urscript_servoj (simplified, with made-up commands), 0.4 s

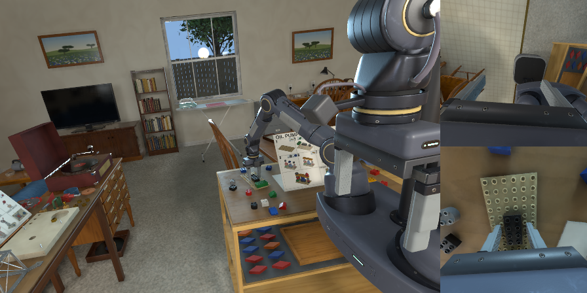R joints 55 45 -23 76 13 43 3, 247 -678 35, 0 -1 -100, -98 -18 0, 48. L joints -1 -2 9 88 -19 98 8, 353 271 463, 0 0 -100, 0 -100 0, 110. Torso joints 577. Base. Camera 573 503 661, -12 -94 -33, -98 16 -11
right: servoj([0.9596, 0.7832, -0.3982, 1.3189, 0.2220, 0.7505, 0.0540])
right: rq_move(143)
left: servoj([-0.0220, -0.0425, 0.1609, 1.5385, -0.3395, 1.7040, 0.1471])
left: rq_move(0)
set_torso([0.577])
set_base([0.000, 0.000, 0.0000])

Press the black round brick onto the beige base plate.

right: servoj([0.8766, 0.6598, -0.4042, 1.4615, 0.1560, 0.7339, 0.0031])
set_base([0.000, 0.000, 0.0002])
